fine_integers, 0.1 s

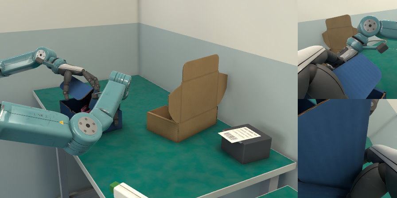R 684 -90 851, 11 14 -98, 62 76 18, 96, tips 15 -12 123, 21 96 127, 4 106 126. L 580 -19 947, -20 -60 -78, -74 61 -28, 96, tips 14 10 122, 21 -106 124, 4 -107 125. Base. Camera -91 -1049 1374, 66 66 -35, 71 -71 0
68434,-9010,85103,10308,28960,2643,9600,1484,-1226,12272,2126,9608,12665,390,10630,12551,57976,-1921,94682,10034,-24116,6989,9600,1377,1004,12240,2130,-10635,12397,368,-10688,12541,0,0,0

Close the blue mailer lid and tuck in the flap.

68365,-8978,84997,10225,28985,2625,9595,1489,-1155,12276,2128,9784,12653,394,10649,12549,58033,-1968,94640,9987,-24108,6957,8595,1505,758,12249,2131,-10506,12478,327,-10507,12597,16,-6,-3
